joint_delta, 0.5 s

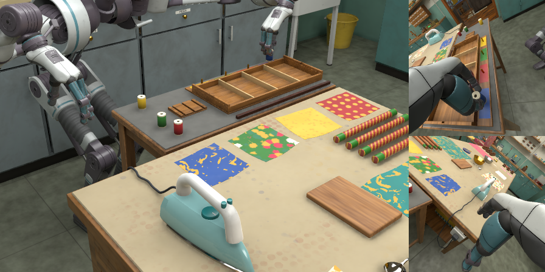R joints 29 82 39 112 83 -86 17, 603 -574 188, 0 0 -100, 100 0 0, 119, tips 21 -14 152, 30 130 154, 6 130 155. L joints 109 72 -59 100 118 -86 -56, 658 391 69, -2 2 -100, -8 100 2, 18, tips 22 -37 153, 30 -76 154, 6 -76 155. Torso joints 274. Base. Camera 1597 -1317 808, -51 69 -51, 80 60 0

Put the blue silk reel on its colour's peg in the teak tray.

L505505476502502516490485t499493499i500503499m500505498
